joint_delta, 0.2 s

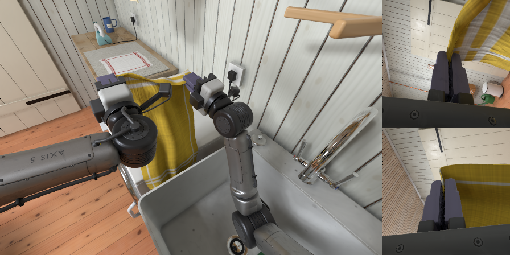R joints 39 5 0 114 20 -52 84, 640 -217 1178, 95 24 19, 19 4 -98, 3. L joints 105 14 -99 101 3 -94 6, 623 -7 1231, 98 11 19, 18 3 -98, 2. Torso joints 284. Base. Head -25 45. Camera 233 -34 1435, 64 -29 -71, -42 -91 0

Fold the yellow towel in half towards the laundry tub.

R551497484400491480497502 L479498512399550602486499 B500500500 E500500
